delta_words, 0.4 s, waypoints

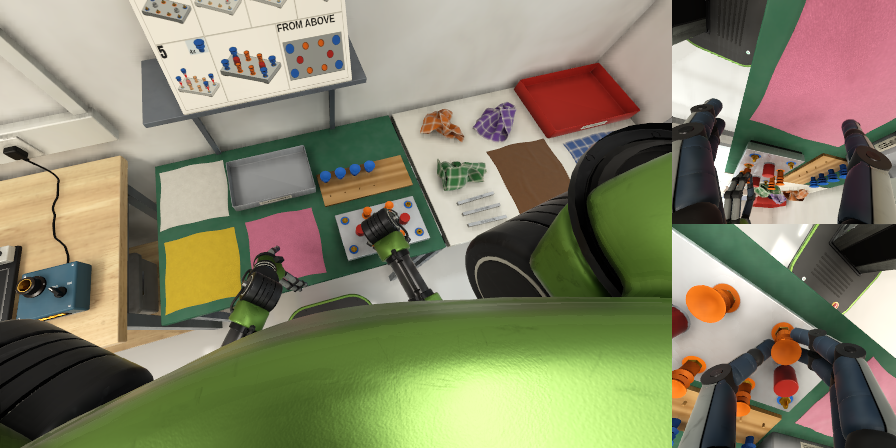R 139 861 280, -5 100 -7, -56 -9 -82, 15, tips 0 -17 145, 12 15 146, -12 14 146. L -149 848 183, 28 94 20, -58 0 82, 126, tips 0 75 145, 12 -74 147, -12 -74 147. Base. Head -15 69. Camera 1730, 0 93 36, 100 0 0

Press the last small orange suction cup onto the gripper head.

R down 9 tipaway 0 close 15t500525487i500478489m500480490 L right 0 B500500500
